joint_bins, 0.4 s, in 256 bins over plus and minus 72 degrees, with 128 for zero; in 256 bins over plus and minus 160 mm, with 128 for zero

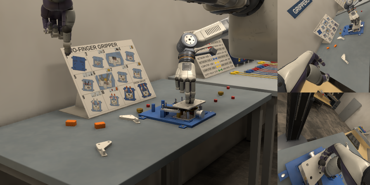R joints 73 40 -101 105 108 -57 -73, 384 -74 878, 0 0 -100, -58 81 0, 19, tips 16 28 125, 24 61 126, 6 63 125, -11 43 56, -22 41 51. L joints 82 115 -74 112 120 -68 -41, 338 502 1129, 0 -1 -100, -82 58 0, 17, tips 15 -25 124, 15 -70 126, 7 -44 74, -10 -40 66, -22 -39 59. Torso joints 758. Base. Camera -401 1024 1233, 67 -70 -24, -72 -69 -2

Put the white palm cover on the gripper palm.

127 127 128 127 127 129 127 12 127 127 128 128 128 128 128 128 128 128 128 128 128 128 128 128 128 128 128 128 128 128 46 128 128 128 128 128 128 128 128 128 128 128 128 128 128 128 128 128 128 128
